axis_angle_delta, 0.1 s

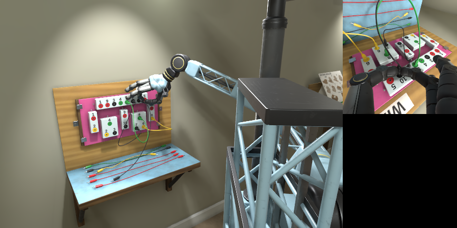R -555 665 1063, -71 9 -70, -63 -53 57, 4, tips 0 -16 159, 30 93 177, 0 11 160, -30 93 177. Base. Camera -245 -458 1342, -14 95 -29, 99 14 -1

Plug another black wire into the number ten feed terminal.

position: -0.6 0.7 -0.1; rotation: 0.75 0.66 0.00 0.4; gripper: 0.0; thumb: 0.0 0.8 -0.6; index: 0.0 0.0 0.0; middle: 0.0 -1.2 -0.7; ring: 0.0 0.0 0.0
base: 0.0 0.0 0.0
